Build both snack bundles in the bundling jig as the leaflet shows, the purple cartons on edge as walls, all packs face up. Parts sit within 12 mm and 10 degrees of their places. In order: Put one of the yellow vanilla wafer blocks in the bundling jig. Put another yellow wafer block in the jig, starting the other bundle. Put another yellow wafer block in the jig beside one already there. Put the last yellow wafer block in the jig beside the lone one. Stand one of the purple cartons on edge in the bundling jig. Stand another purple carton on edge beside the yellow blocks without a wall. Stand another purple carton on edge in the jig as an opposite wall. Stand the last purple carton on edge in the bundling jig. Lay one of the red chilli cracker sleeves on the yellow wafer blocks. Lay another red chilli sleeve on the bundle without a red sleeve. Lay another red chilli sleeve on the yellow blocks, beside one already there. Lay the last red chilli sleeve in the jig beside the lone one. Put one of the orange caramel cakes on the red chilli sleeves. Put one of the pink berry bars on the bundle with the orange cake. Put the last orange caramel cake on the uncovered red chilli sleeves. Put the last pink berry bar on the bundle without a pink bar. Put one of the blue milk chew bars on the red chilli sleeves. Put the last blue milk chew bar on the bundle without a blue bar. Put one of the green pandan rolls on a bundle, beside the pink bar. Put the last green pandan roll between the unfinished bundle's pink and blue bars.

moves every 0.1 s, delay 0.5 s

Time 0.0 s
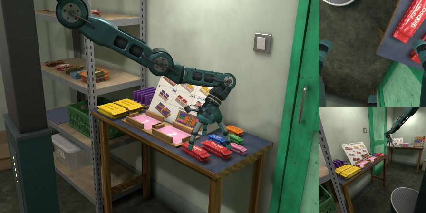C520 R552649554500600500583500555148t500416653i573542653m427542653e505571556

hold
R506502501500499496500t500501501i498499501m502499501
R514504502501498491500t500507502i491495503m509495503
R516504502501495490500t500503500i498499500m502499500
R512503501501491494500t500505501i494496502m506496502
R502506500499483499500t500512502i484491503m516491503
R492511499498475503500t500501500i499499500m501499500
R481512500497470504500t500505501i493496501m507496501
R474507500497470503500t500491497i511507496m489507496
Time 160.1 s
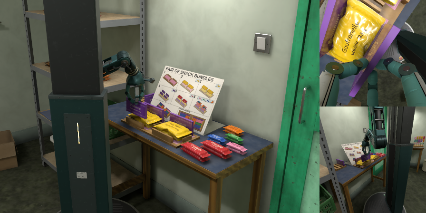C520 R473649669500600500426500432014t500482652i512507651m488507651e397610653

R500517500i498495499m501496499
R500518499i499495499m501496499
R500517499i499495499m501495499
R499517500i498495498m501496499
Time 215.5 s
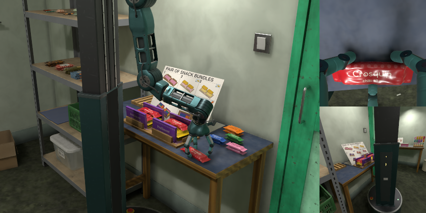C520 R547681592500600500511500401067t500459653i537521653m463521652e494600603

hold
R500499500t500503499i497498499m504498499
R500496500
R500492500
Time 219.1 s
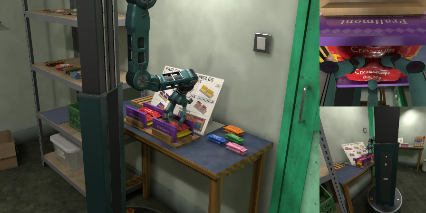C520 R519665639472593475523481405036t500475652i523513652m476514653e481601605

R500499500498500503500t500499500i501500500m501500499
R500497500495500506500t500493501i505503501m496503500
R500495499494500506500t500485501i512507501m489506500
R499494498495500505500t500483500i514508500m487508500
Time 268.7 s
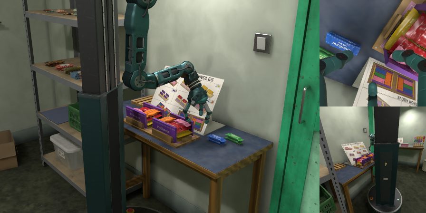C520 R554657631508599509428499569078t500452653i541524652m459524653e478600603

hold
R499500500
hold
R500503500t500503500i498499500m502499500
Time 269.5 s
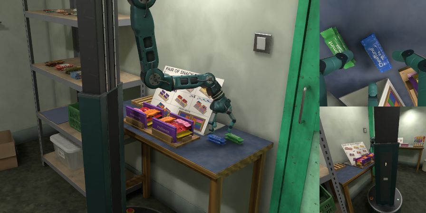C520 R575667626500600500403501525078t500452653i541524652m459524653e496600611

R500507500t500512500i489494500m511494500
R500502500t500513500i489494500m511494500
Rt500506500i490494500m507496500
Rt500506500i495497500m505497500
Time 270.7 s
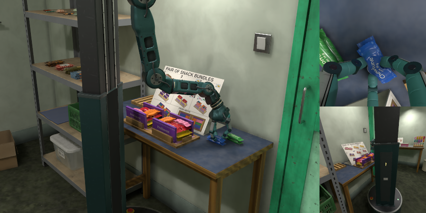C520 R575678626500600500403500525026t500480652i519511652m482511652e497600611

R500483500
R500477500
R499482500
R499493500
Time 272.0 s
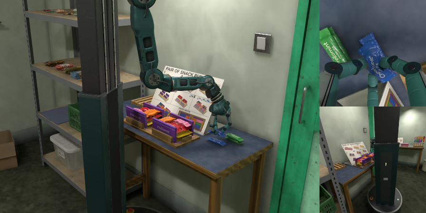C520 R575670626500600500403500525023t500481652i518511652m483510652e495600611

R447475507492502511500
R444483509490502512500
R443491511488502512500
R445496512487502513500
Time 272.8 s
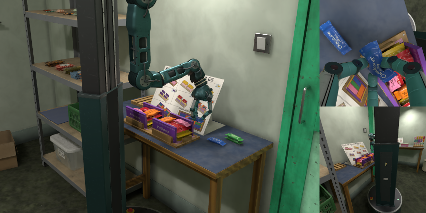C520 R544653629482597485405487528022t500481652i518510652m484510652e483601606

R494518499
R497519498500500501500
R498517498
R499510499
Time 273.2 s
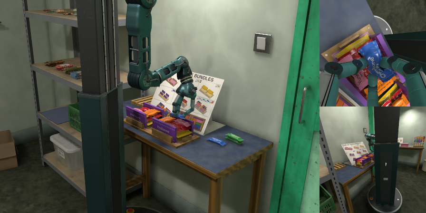C520 R525653633468590470408478533022t500481652i518510652m484509652e484601606

hold
hold
hold
hold
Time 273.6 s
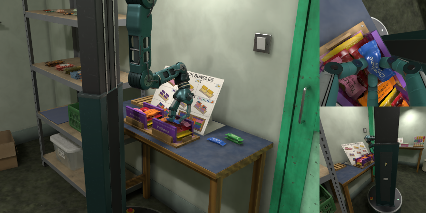C520 R523660632466589468409477534022t500481652i518510652m484509652e484601606

hold
R499499500499500501500t500499500i499500500m499500500
R499498499t500492501i506503501m493504501
R498497498499500502500t500482501i514508501m485509501
R497496497499500502500t500479500i517510500m482510500
R498497498499500501500m486508500
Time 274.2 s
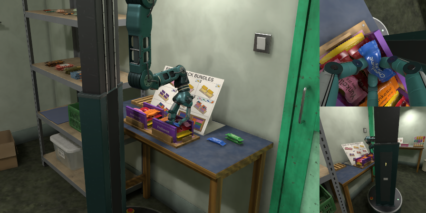C520 R522662632466588468409477534022t500481652i518510652m484509652e484601606

R499499499
hold
hold
hold
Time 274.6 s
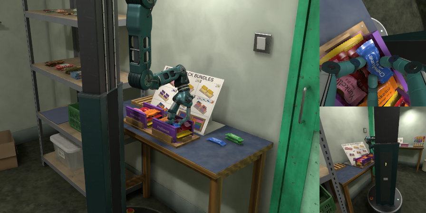C520 R522661631464587467409475534043t500469653i526515653m475515653e484601606

hold
hold
hold
hold
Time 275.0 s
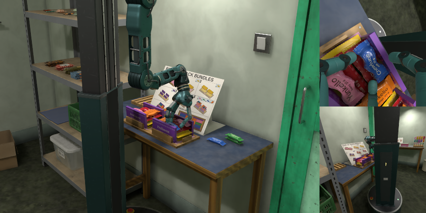C520 R521661631464587467409475535066t500458652i536521652m464521652e484601606

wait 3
R501490501502500498500t500498500i502501500m498501500
R503480502505500495500t500494500i505503500m494503500
R507476502507500492500
R513479500509500490500
R526489498510500490500
R540499496510500490500
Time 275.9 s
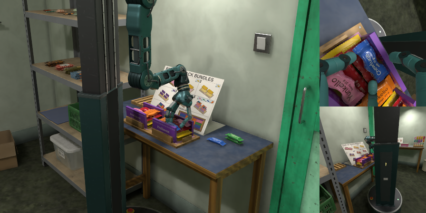C520 R521661631464587467409475535066t500458652i536521652m464521652e484601606

R552507494510499490500
R559512493510499490500
R561519491509498491500
R558525489508498491500
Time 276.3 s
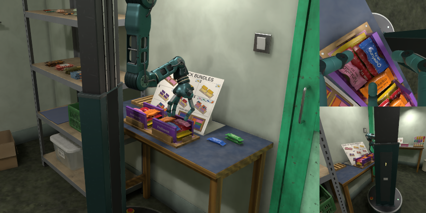C520 R526652632475594477407483532078t500453652i540523652m459524652e481600602

R555529488506498491500
R550530489505498492500
R539525494503498494500
R526519499502499495500
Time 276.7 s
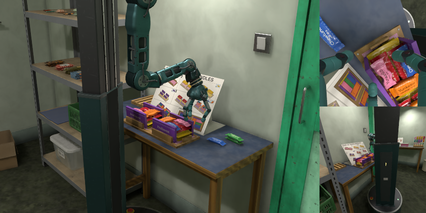C520 R548655630487599491405490529078t500453652i541524652m459524652e481601605

R513510501
R505504500
hold
R499500500
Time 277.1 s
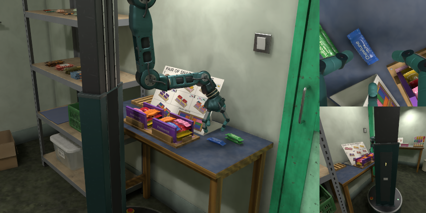C520 R570667626497600499403497526078t500453652i541524652m459524652e491601610

hold
R500503500t500503500i498499500m502499500
R501515500t500508500i493496500m507496500
R501527500499499500500t500512500i490494500m510494500
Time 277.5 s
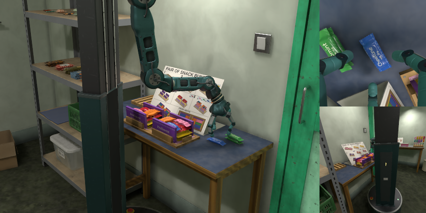C520 R575671626500600500403500525078t500453652i541524652m459524652e496600611

R500526500t500512500i490494500m510494500
R500517500t500512500i490494500m510494500
R500508500t500512500i490494500m510494500
Rt500512500i490494500m510494500
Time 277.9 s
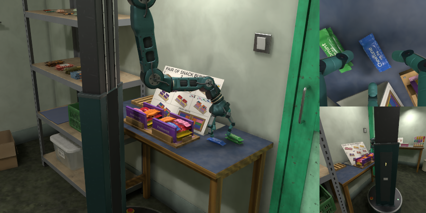C520 R575673626500600500403500525073t500455652i539522652m461523652e496600611

Rt500505500i490494500m510494500
Rt500505500i496498500m504498500
Rt500504500i495497500m505497500
Rt500503499i497498499m502499499
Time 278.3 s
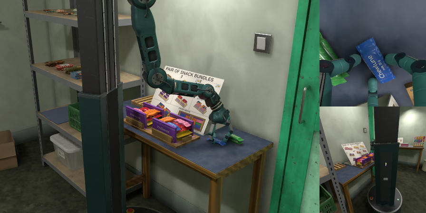C520 R575681626500600500403500525044t500471653i527515652m473516652e499599612

Rt500502499m503498499
Rt500502499i497498499m503498499
hold
hold
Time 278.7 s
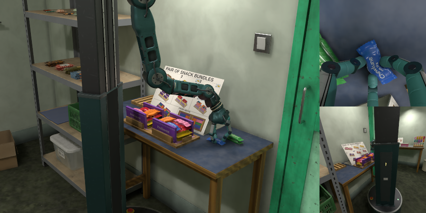C520 R575681626500600500403500525029t500478653i520512653m480512653e499600612

R500497500
R501492500
R500483500
R500477500
R500482500
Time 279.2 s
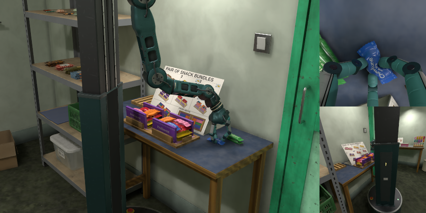C520 R575681626500600500403500525023t500480652i518510652m483510652e499600612

Rt500501500
hold
hold
R500500500i498499499
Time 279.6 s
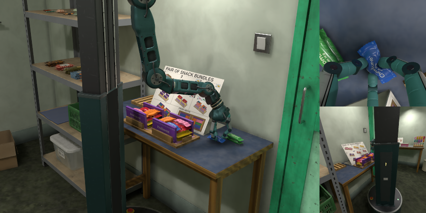C520 R575675626501600500403501525023t500481652i517510652m483510652e497600611

hold
R498498500501501500500
R493490503502506499500
R486481507503514498500
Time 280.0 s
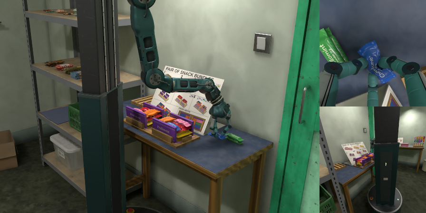C520 R575673626500600500403501525022t500481652i517510652m483510652e496600611

R476473513506523497500
R468469517508531497500
R463469519511535497500
R462472520513536498500
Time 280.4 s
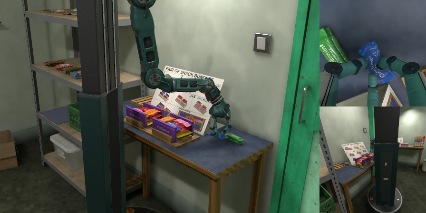C520 R574672626501600501404501528022t500481652i517510652m483510652e495600611

R461478521515536499500
R462483521516536500500
R462488522517535502500
R462491523518534503500
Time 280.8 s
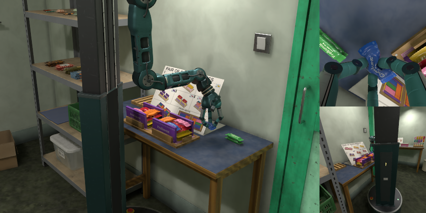C520 R562659633508599510423500563022t500481652i517510652m483510652e485601607

R461496524519533505500
R461499524520533507500
R462502525519532508500
R463503526518531510500
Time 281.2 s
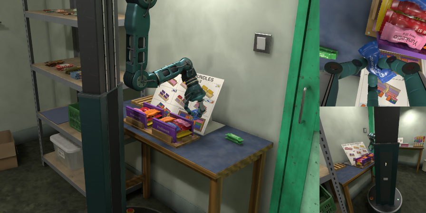C520 R548652641518596524458486589022t500481652i517510652m483510652e479600603

R463503526517531511500
R463503527515531513500
R462503527513531515500
R463501529511531516500
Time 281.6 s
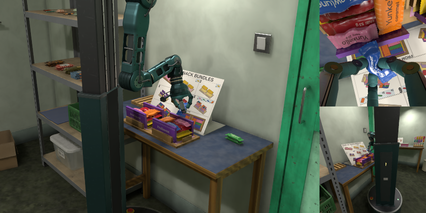C520 R531650652528588539510457590022t500481652i517510652m483510652e475599595

R463500530510532516500
R462499530509533516500
R461500530509533516500
R461500531509534516500
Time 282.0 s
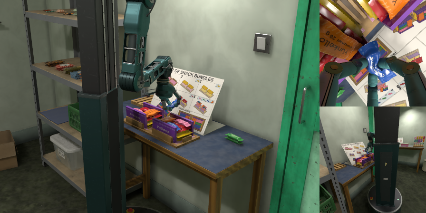C520 R518651661533584542548446569022t500481652i517510652m483510652e476599591

R461501531510535515500
R461503530511534513500
R465507525510529511500
R473510520509522509500
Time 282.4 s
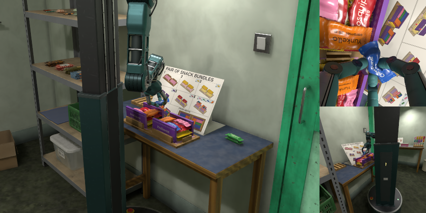C520 R500651674534586537586455526022t500481652i517510652m483510652e482599593

R486515513506513505500
R497520507
R502521504501500501500t500501500
R503518503
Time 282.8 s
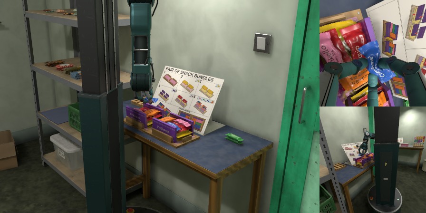C520 R485652685536588531593470478022t500481652i517510652m483510652e486600597

R502511502
Rm501499500
hold
hold
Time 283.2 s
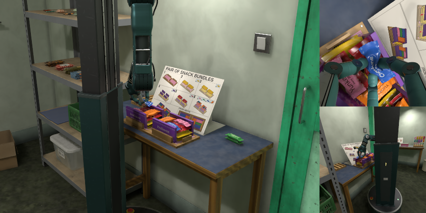C520 R482660688535588531591476466021t500481652i517510652m483510652e486600599

R500499500501500499500
R501498501t500495500i503502500m496502500
R502497502502500498500t500485501i513507501m487507501
R503496503t500478501i518511501m481511501
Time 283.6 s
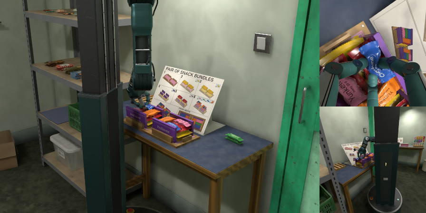C520 R483663689535588532591476466021t500482652i517510652m484510652e486600599

R502497502501500499500t500482500i516509501m484509500
hold
hold
hold
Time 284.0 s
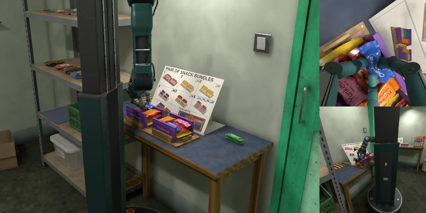C520 R483662689536587533591475466030t500476653i520512652m480512652e486600599

hold
R499490499498500502500t500498500i503501500m498501500
R498481497495500505500m497501500
R500476495493498506500t500498500
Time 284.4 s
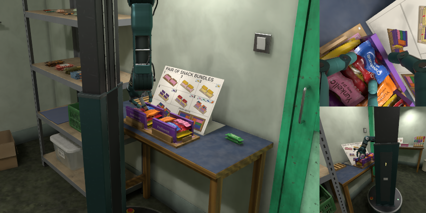C520 R484661690537587534590475465065t500459653i535520653m465520652e486600599

R506478492492494505500
R518485486492486500500
R531492479492477494500
R541498472493471489500
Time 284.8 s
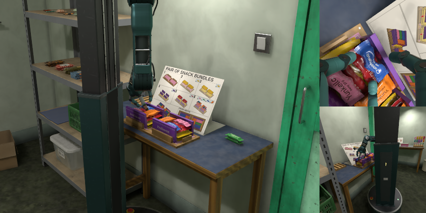C520 R483658690535588532591476466068t500457653i536521653m464521652e486600599

R545499469493468486500
R545501468493468484500
R544501469494468483500
R543502469494470483500
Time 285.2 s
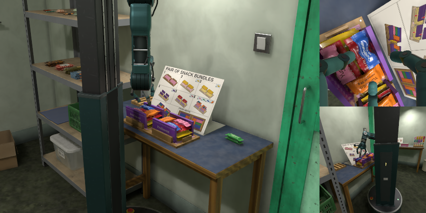C520 R488651685528592527595476482071t500456653i538522653m462522652e485600601

R543501470493471483500
R542501470491472483500
R542500470490473485500
R542500470487474487500
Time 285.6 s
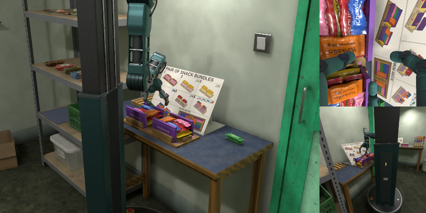C520 R506650673532589533587458527071t500456653i538522653m462522652e482600597

R543500471485474489500
R544501471483473491500
R545502471482472493500
R547505472481470495500
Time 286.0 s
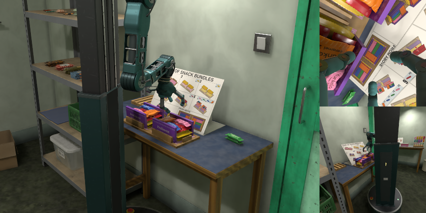C520 R523651661536584540557446562071t500456653i538522653m462522652e477599594

R548507474480469496500
R549509476480467497500
R548512479481467498500
R548514482483466499500
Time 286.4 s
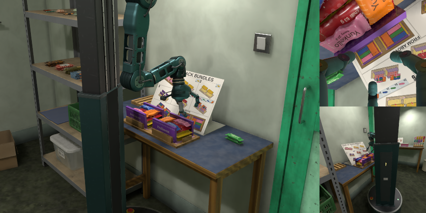C520 R543651648531588535516458589071t500456653i538522653m462522652e477600601

R548515485484466500500
R548516487485465501500
R548516489486465502500
R547516491488465503500
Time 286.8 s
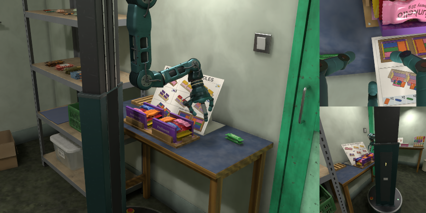C520 R562655637520595524472483594071t500456653i538522653m462522652e488601609

R544515493490467504500
R535513494492473503500
R525509496495481502500
R513504498498490500500
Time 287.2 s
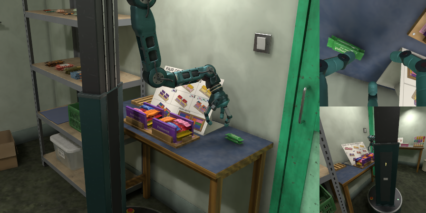C520 R581661632508599510430498572071t500456653i538522653m462522652e503599614

hold
hold
hold
hold
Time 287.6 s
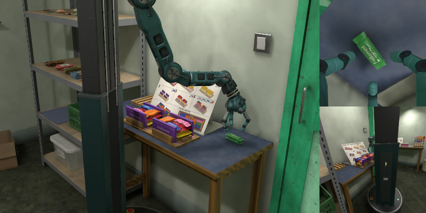C520 R596667629500600501408499540071t500456653i538522653m462522652e518594617

R501516501499500500500t500502500i498499500m501499500
R501530500t500507500i493496500m506496500
R500529500t500512500i489494500m510494500
R500517500t500512500i489494500m510494500
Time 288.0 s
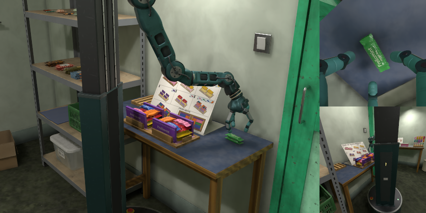C520 R597667628501600500407500538071t500456653i538522653m462522652e519593617

R500507500t500512500i489494500m510494500
R500502500500500500500t500512500i489493500m510494500
Rt500512500i489494500m510494500
R500500500t500506500i494497499m509495500
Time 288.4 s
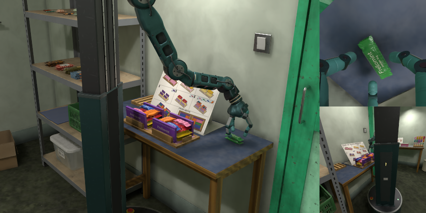C520 R597676628500600499407500538059t500463653i532519653m467519652e522591618

Rt500504500i496497499m505497500
Rt500502499i496498498m502499499
Rt500503499i496497499m501499499
Rt500503499
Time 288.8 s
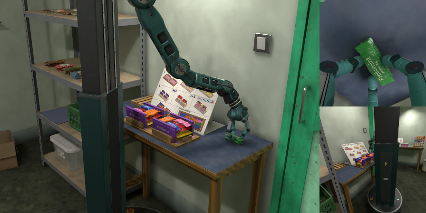C520 R597678629500600499407500538034t500476653i521512653m477513653e524591619

Ri497498499
hold
R500497500m502499499
R500492500
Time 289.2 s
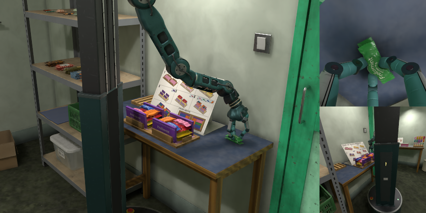C520 R597678629500600500407500538022t500481653i517510653m482510652e524591619

R500483500
R500477500
R500482500
R499493500
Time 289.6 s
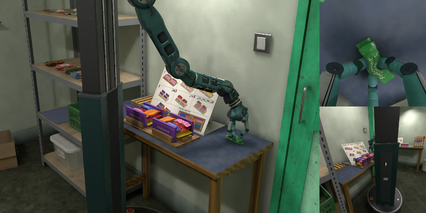C520 R597678628500600500407500538020t500483652i515509652m483510652e524591619

hold
hold
hold
hold
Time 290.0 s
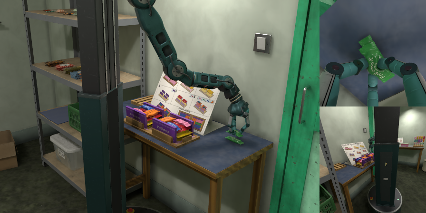C520 R597670629501600500407501538019t500483652i514508652m483510652e520593618

hold
hold
hold
hold
